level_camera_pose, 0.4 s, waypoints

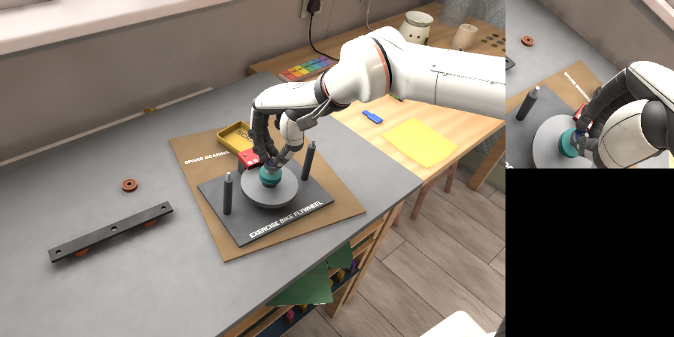R 78 513 554, -1 100 0, -69 -1 73, 4, tips 20 53 175, 33 80 177, 9 76 175, -14 59 81, -31 58 73. Base. Camera 641, 5 70 71, 100 -7 0
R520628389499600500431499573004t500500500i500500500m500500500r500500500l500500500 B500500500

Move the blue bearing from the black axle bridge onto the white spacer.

R520627388499600500431500573005t501500500i500501500m500502500r500502500l501500500
